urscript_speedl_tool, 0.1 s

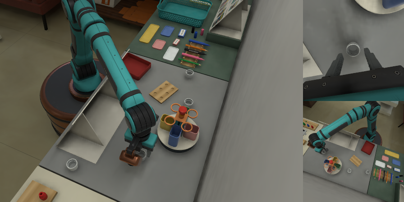R -17 867 450, 0 100 0, 93 0 -38, 56. Base. Camera 932, 2 78 63, 100 -3 0

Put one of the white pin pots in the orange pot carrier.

speedl(in_tool([-0.003, 0.002, 0.069, 0.00, 0.00, 0.00]), a=5)
rq_move(126)
set_base([0.000, 0.000, 0.00])
